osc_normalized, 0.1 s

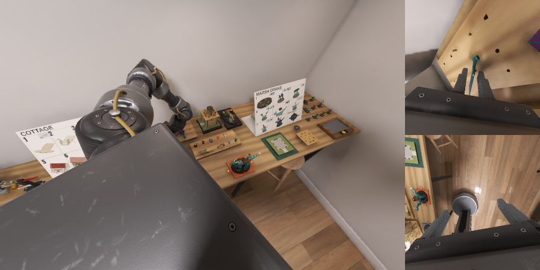R 513 -280 449, 0 0 -100, 0 -100 0, 110. L 234 625 53, -37 47 -80, 24 -79 -57, 24. Base. Head 50 53. Camera 98 57 760, 39 47 -80, 77 -64 0

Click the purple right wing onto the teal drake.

[0.000, 0.000, 0.000, 0.000, 0.000, 0.000, -1.00, 0.002, 0.000, -0.002, 0.000, 0.000, 0.000, 1.00, 0.000, 0.000, 0.000, 0.000, 0.000]
